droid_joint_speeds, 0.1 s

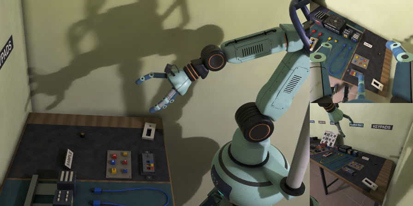R joints 15 -32 134 10 20 90, 379 -88 1224, 75 -16 -64, -31 -94 -12, 129, tips 0 -73 147, 63 36 147, -63 36 147. Torso joints 266. Base. Camera 841 827 1883, -39 -74 -55, -91 40 11

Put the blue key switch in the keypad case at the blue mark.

[0.00, 0.19, 0.02, 0.07, -0.06, -0.05, 0.20, 0.000, 0.032, 0.000, -0.052, -0.030, 0.001, 0.052, -0.030, 0.001, 0.000, 0.000, 0.000, 0.00]
